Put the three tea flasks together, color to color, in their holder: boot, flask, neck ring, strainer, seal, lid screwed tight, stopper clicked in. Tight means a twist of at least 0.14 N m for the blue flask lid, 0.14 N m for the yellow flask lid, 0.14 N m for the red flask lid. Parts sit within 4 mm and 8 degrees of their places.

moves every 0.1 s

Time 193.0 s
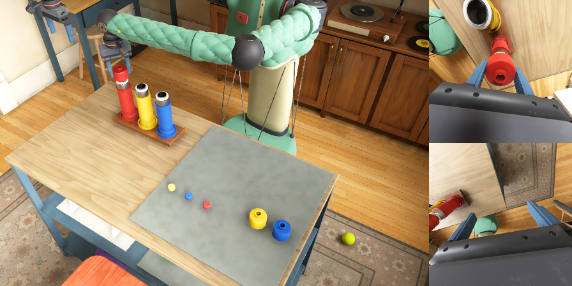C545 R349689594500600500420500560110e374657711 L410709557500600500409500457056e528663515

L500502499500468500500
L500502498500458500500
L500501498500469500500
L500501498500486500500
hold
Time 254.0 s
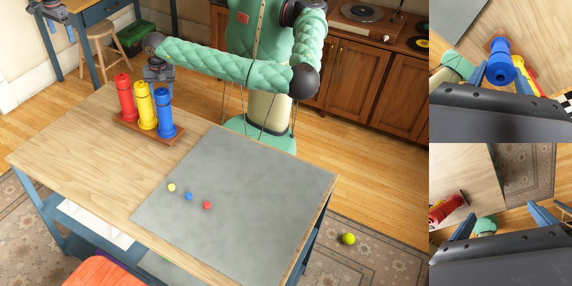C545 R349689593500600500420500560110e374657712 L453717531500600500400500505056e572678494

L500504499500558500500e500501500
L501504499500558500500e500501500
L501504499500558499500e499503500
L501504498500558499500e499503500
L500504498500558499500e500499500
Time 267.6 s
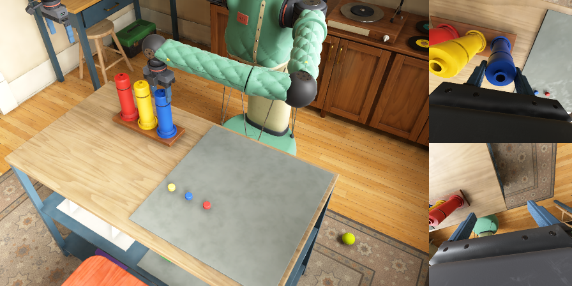C545 R348689593500600500420500560110e374657711 L452719531500600500583500445056e571685494

hold
hold
L500502499500500500514
hold
hold
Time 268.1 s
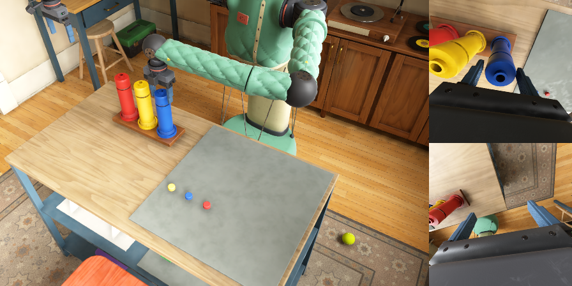C545 R349689593500600500420500560110e374657712 L453719531499600500583500445070e571685494

hold
L500501499
L500496499
L500490498
L500479497500497500500
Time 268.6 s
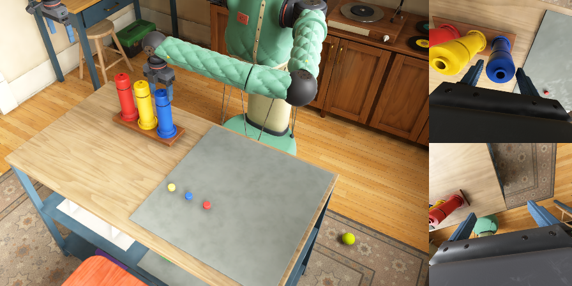C545 R349689593500600500420500560110e374657712 L453716531499600500583500445070e571684494

L499471494501493500472e499479501
L499471484501490500500
L500479471500489500500
L506493458500488500500
L513504449500487500500
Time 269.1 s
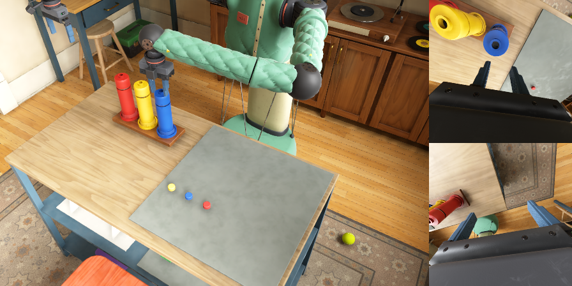C545 R349689593500600500420500560110e374657712 L454705518499600500592501462042e573678494

L520514448500486500500e527503494
L523519448500485500500e531502494
L524523453500484500500
L524524454500483500500
L525526453500483500500
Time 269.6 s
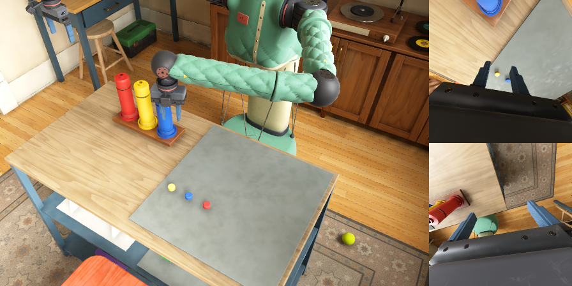C545 R349689594500600500420500560110e374657712 L466714493500600500599500489042e588682492

L526527453500483500500
L525528454500482500500e529507497
L525529454500481500500e528505498
L525528455500482500500
L525530455500482500500
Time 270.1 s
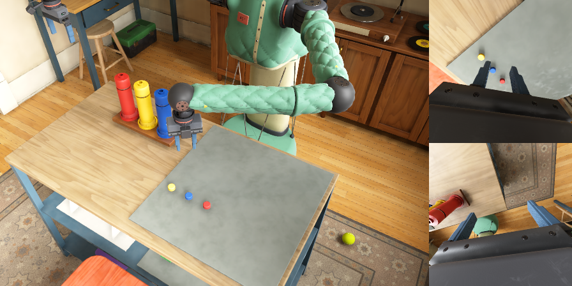C545 R349689594500600500420500560110e374657712 L480728470499600501598500522042e600688491

L524529454499482500500
L523530456499482500500
L522531456500482500500e516506500
L521532457500482500500
L517531461500483500500
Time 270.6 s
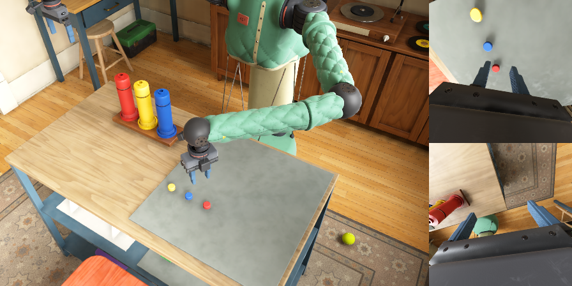C545 R349689594500600500420500560110e374658712 L492743448499600500585500552042e607694491

L515530466500483500500
L509526476500484500500
L506522484499485500500
L502517491499486500500
L501513495500486500500
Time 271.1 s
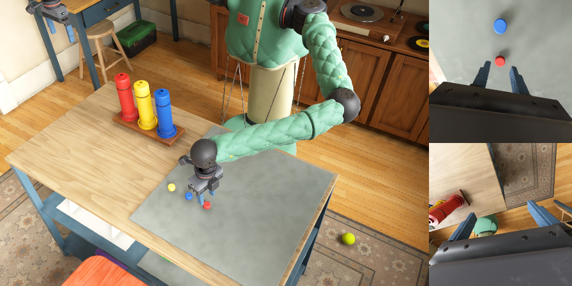C545 R349689593500600500420500560110e374658712 L495754439500600500568500573042e608699491

L500510497500487500500
L500508498500488500500e505497500
L500506499500490500500
L500504499500492500500
L500504499500495500500
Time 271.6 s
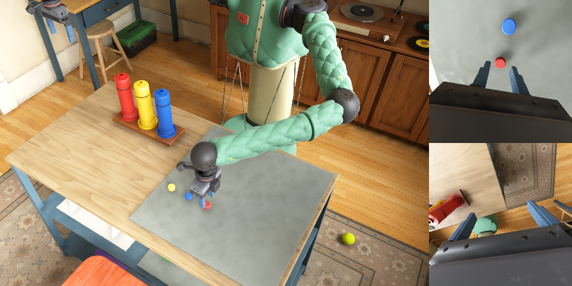C545 R349689594500600500420500560110e374657712 L496756439500600500553501585042e608700491

hold
hold
L500506499
L500509499
L500515498
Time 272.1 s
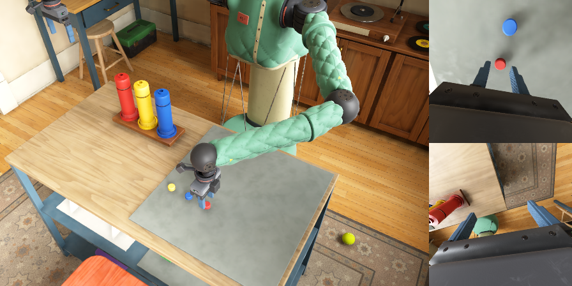C545 R349689594500600500420500560110e374657712 L495758439500600500553501585042e608701492

L500519498
L500518499
L500512499
hold
hold
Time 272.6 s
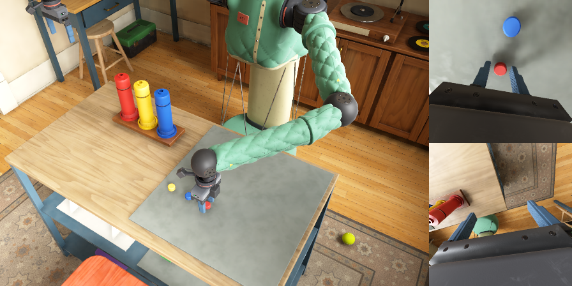C545 R349689593500600500420500560110e374657712 L495763439500600500553501585042e607704492

L500502499501500500473
hold
hold
hold
L500502498
L500497499
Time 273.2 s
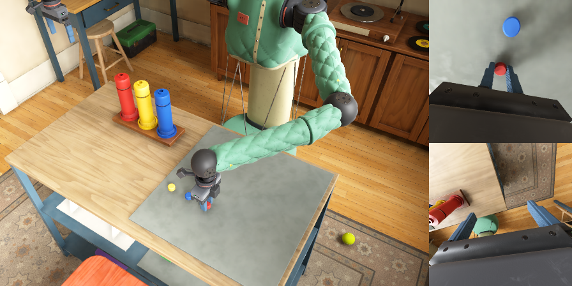C545 R349689593500600500420500560110e374657712 L495763439500600500553500585025e607704492

L499491500
L494482507
L488475515e501484498
L481471526e498482498
L476472534
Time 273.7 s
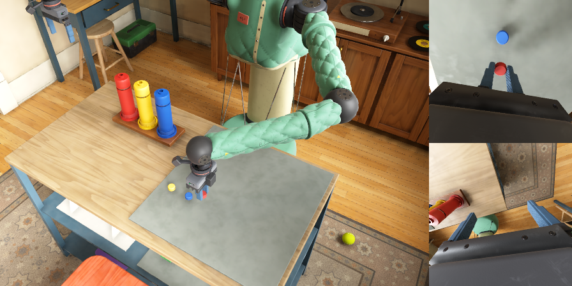C545 R349689594500600500420500560110e374657712 L491753445500600500553500585025e606699491

L471474539
L470477541
L472480540e485487499
L471480541
L470479541
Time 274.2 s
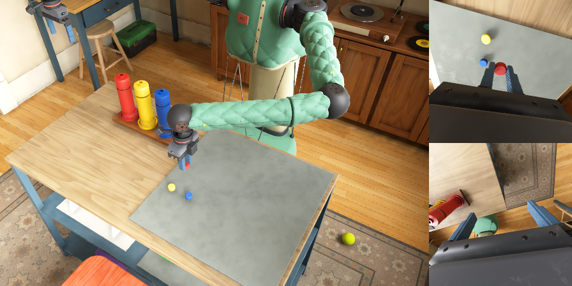C545 R349689593500600500420500560110e374658712 L477740464500600500553500585025e597694491

L470480541
L471480540
L470480542500500500500e475486503
Re501499507 L470481541e474484504
L471481541
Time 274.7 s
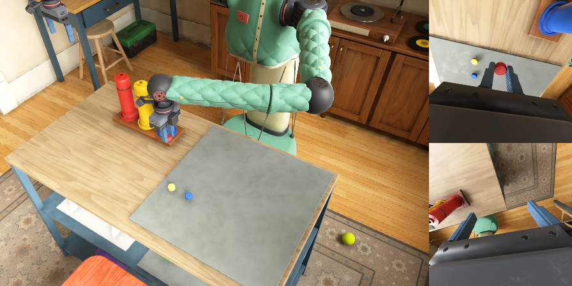C545 R349688593500600500420500560110e374656712 L459727489500600499553501585025e583689492

L471483541
L470477540
L470479541e468484508
L471479540e468483509
L470478541e465482511
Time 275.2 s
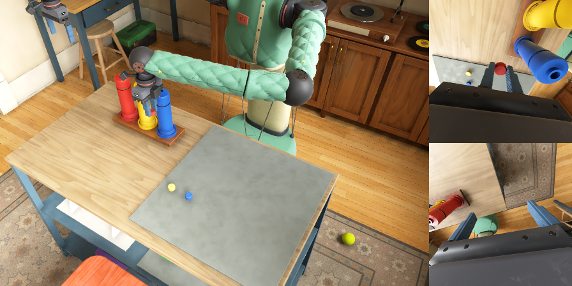C545 R349689594500600500420500560110e374657712 L444716510500600500553500585025e566683496

L470479542e466484512
L471479540e464483514
L471479539
L471479541
L471480541
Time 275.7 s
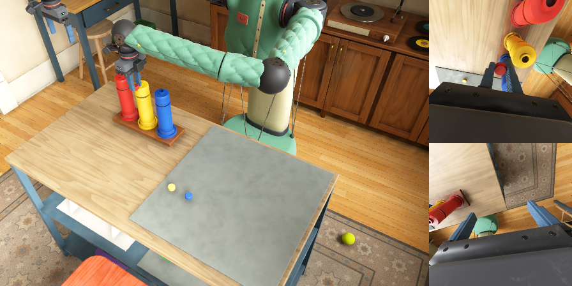C545 R349689593500600500420500560110e374657712 L428704532500600500553500585025e547677503

L470483542e464478521
L471488540e468467522
L474495535e471472521
L479502529e477485517
L485509521
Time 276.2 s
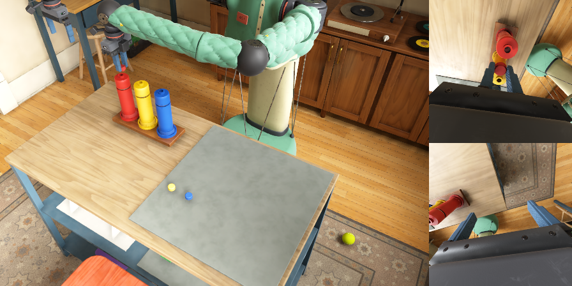C545 R349689594500600500420500560110e374657712 L414699553500600500553500585025e531667513

L490512512
L494513507
L496512504
L498510501
L500509499
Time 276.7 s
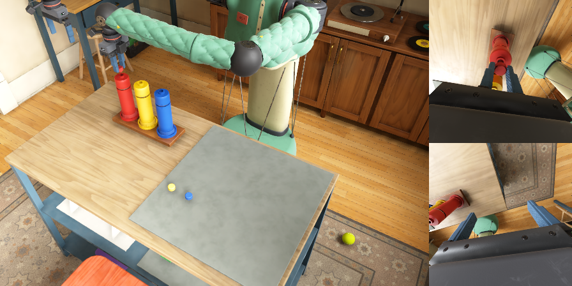C545 R349689593500600500420500560110e374657711 L410704557500600500553500585025e527669515

L500507499
L500505498
L500504498
hold
hold
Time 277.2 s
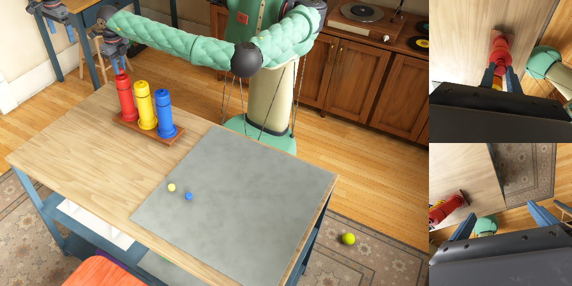C545 R349689594500600500420500560110e374657712 L410706557500600500553500585025e527670515

L500502499
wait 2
L500502498
L500504498
L499507499
L499510499
L500512499
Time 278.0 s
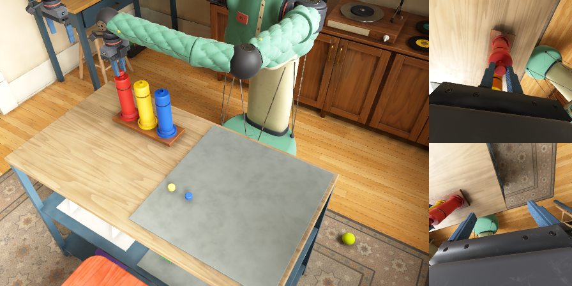C545 R349689594500600500420500560110e374657711 L410708557500600500553500585025e527672515

L500512498
L500511498
R500502498 L500515498
hold
hold
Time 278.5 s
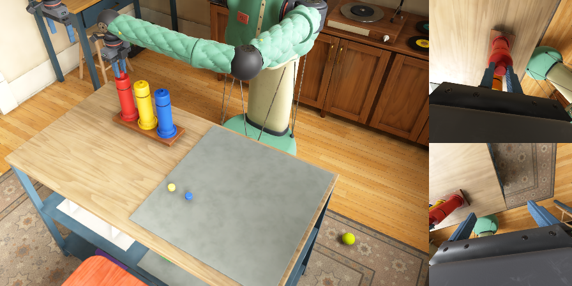C545 R349689594500600500420500560110e374657711 L410709557499600500553501585025e527673514

L500507498
L500502499
L500500499
hold
hold
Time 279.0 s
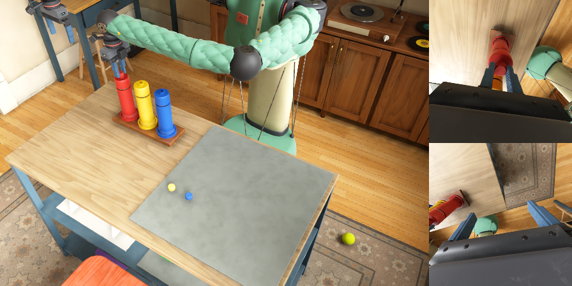C545 R349689593500600500420500560110e374657711 L410709557500600500553500585025e527673514

hold
hold
hold
L500501498500500500515
hold
hold
